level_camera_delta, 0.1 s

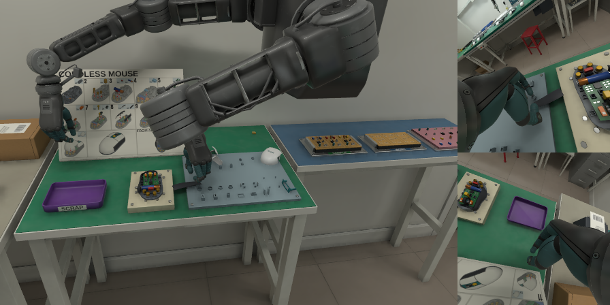R -451 474 877, 13 88 45, -6 46 -88, 2, tips 15 34 124, 16 58 125, 6 43 74, -10 40 66. L -77 558 803, -5 100 6, -50 -8 86, 11, tips 17 -27 105, 18 -63 106, 6 -43 73, -10 -40 65. Base. Camera 587, 2 50 87, 100 -5 0

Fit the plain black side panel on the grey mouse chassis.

R500500500500500500498t501509497i501492497m500500498r500500498 L500508501500505499504t500502501i499495502m500500501r500500501
